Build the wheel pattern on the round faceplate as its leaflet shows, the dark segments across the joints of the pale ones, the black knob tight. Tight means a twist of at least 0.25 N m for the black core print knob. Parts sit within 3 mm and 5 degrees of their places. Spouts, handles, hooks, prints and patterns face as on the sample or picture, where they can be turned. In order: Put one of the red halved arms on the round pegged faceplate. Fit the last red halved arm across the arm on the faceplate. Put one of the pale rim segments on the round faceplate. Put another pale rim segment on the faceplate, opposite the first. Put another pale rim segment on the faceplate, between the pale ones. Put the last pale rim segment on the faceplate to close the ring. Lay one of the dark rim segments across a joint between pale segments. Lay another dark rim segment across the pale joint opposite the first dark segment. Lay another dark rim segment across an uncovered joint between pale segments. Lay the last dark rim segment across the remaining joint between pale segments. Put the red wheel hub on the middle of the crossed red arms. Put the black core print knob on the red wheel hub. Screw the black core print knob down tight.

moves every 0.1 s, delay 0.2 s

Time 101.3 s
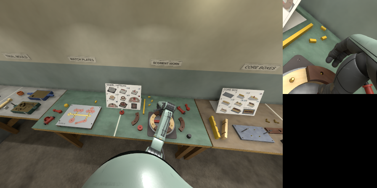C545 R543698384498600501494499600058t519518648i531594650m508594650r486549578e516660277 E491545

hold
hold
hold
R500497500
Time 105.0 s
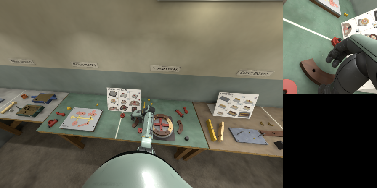C545 R490721373500600500411500545058t519518648i531595650m508594650r486548580e506660280 E491545

R498520500t500505500i500495500m500495500
R497522501501500500500
R498520501t500505500i500495500m500495500
R499515500t500504500i500495500m500495500
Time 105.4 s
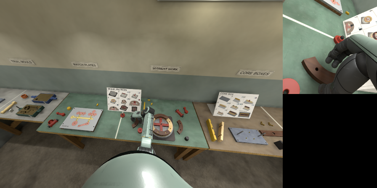C545 R490729374500600500411500545049t519522648i531590650m508590650r486548580e506660280 E491545

R499510500i500495500m500495500
R499506500t500503500i500495500m500495500
Rt500503500i500495500m500495500
Rt500504500i500495500m500495500
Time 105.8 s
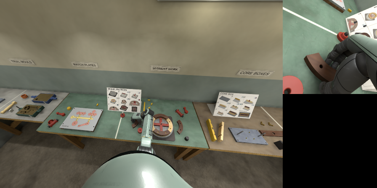C545 R489734374500600500411500545040t519525648i531584650m508584650r486548580e506660281 E491545

R500500500t500504500i500495500m500495500
Rt500499500i500498500m500500499
Rt501514497i499493498m500493497r500500499
Rt503530491i498486495m499486494r500500496
Rt504542484i497480493m499481492
R500499500t504541486r500500496
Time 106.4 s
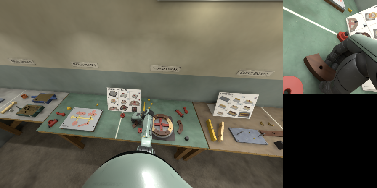C545 R489734374500600500411500545034t519528648i531580650m508580649r486548579e506660281 E491545

R500495500t504540485i497480493m499480492r500500497
R500491500500501500500r500500497
R500489500500504500500i498480494r500501497
R500488500500507500500r500501497
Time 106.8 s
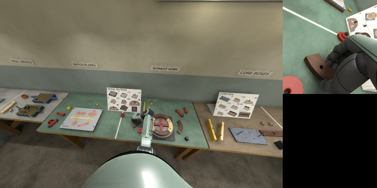C545 R489732374500600501411500545031t519530648i530580649m509580649r486548574e506660280 E491545

R500487500500512500500
R500486500500517500500r500501497
R500486500500519500500
R501486500500519500500
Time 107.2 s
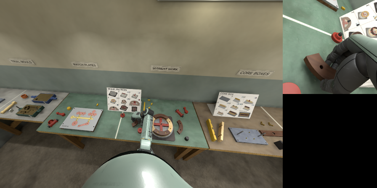C545 R489726374500600500421500561031t519530648i531580650m509580649r486549570e504663274 E491545

R501487500500518500500r500501498
R501487499500518500500
R502487499500519500500
R502487500500519500500
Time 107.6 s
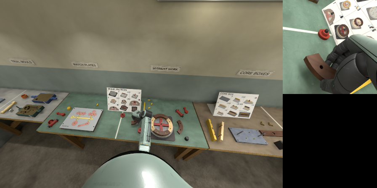C545 R490720374500600500442500581031t519530648i531580650m509580649r486551568e502665267 E491545

R502487500500518500500
R503487500500518499500
R505488499500519499500
R507489499501519500500
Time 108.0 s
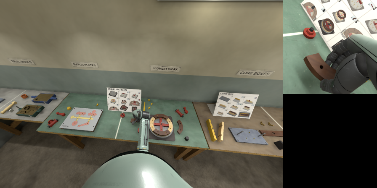C545 R491715374500600500464500593031t519530648i531580650m509580649r486551567e501666261 E491545

R509492499500518500500
R512496498500518500500
R513498499500519500500
R513498499500519499500
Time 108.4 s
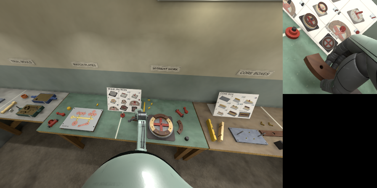C545 R495711373500600500496500600031t519530648i531580650m509580649r486551567e500667258 E491545

R513499498500518499500
R513499498500518500500
R513499498500519500500
R513499499500519499500
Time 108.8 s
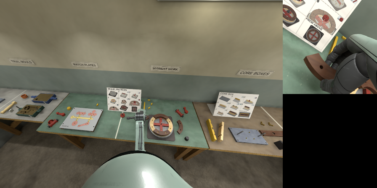C545 R501710372500600500525500597031t519530648i531580650m509580649r486551567e499667257 E491545

R512499499500518499500
R512498498499518500500
R513498498499519500500
R513499499500519499500
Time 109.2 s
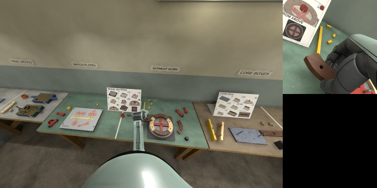C545 R506710372500600500549500587031t519530648i531580650m509580649r486551567e499667258 E491545

R513499499500518499500
R513498498500518500500
R513498498500519500500
R513499499499519499500
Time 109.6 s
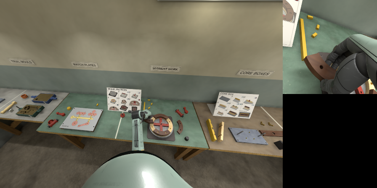C545 R512709371500600500572500570031t519530648i531580650m509580649r486551567e498666262 E491545

R513499499499518499500
R513498499500518500500
R513499498500519500500
R513498498500519499500
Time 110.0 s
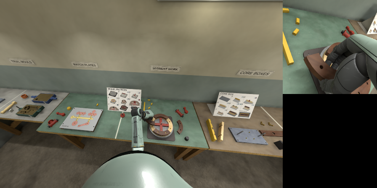C545 R519709370500600500590500543031t519530648i531580650m509580649r486551567e498665268 E491545

R513499498499518499500
R513499499499518500500
R513501499499519500500
R512504499500519500500
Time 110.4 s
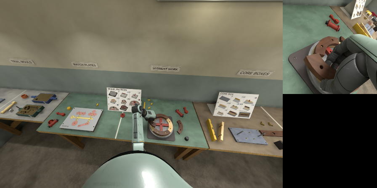C545 R525708369500600500599500515031t519530648i531580650m509580649r486551567e498662275 E491545

R509507499500518500500
R506510499499518500500
R502508500499514500500
R500506500500509499500
